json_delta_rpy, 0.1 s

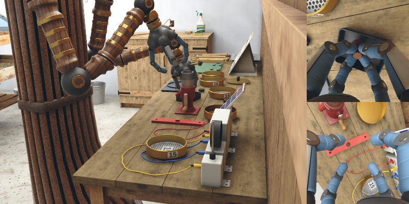R 444 149 270, 30 32 -90, 61 -79 -8, 75, tips 0 -47 178, 48 0 179, 0 47 179, -48 0 179. L 360 504 54, 22 22 -95, 73 -68 2, 11, tips 0 15 178, 15 0 178, 0 -15 179, -15 0 178. Camera 1098 -1181 555, -48 83 -29, 87 49 -4

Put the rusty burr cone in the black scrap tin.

{"left": {"position": {"x": 0.0, "y": -0.2, "z": -2.8}, "grip": 0.00}}
